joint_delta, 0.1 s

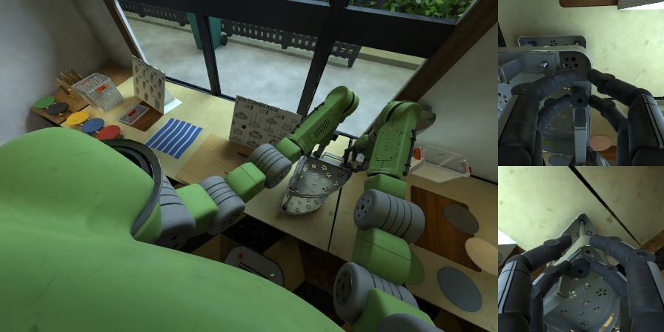R joints -1 25 62 18 131 132 -94, 628 -191 317, 0 0 -100, -70 -72 1, 19, tips 18 -17 146, 18 17 147, -18 18 147, -18 -21 148. L joints -23 38 36 33 128 138 -32, 615 -27 318, -1 0 -100, 100 -4 -1, 8, tips 18 13 145, 18 -11 145, -18 -18 146, -18 16 147. Torso joints 830. Base. Camera 98 30 902, 47 24 -85, 45 -89 0

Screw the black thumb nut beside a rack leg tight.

R500496504501502499489497t500502500i500496499m500497499r500507498 L500494504504500497494517t500509501i500490502m500497500r500505500 B500500500
